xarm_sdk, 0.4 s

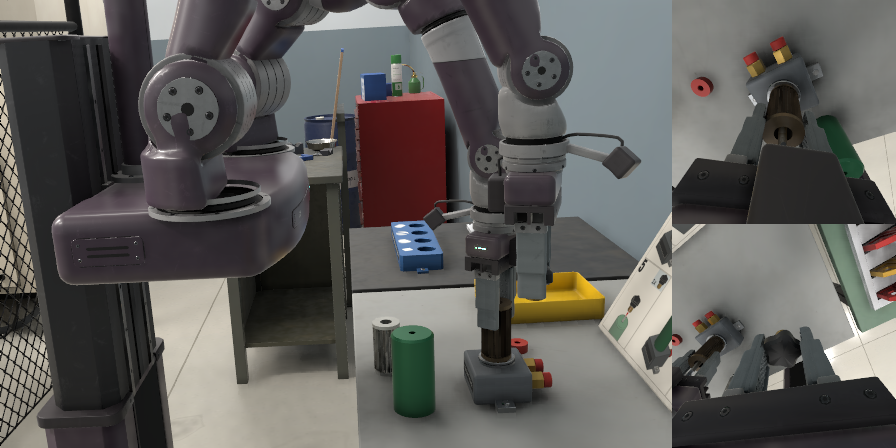R 406 -200 234, 1 0 -100, -34 -94 -1, 37. L 405 3 116, -1 0 -100, -58 -81 0, 41. Base. Camera 217 -947 496, -3 97 -24, 100 1 -6
right.set_servo_cartesian([405.7, -199.5, 233.9, -179.6, -0.7, -20.1])
right.set_gripper_position(331)
left.set_servo_cartesian([404.7, 2.7, 116.0, 180.0, 0.5, -35.8])
left.set_gripper_position(372)
base.move(0.0, 0.0, 0.0)

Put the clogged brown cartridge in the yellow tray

right.set_servo_cartesian([405.6, -199.5, 234.0, -179.6, -0.7, -20.1])
right.set_gripper_position(240)
left.set_servo_cartesian([405.1, 3.0, 176.9, 180.0, 0.5, -35.8])
left.set_gripper_position(277)
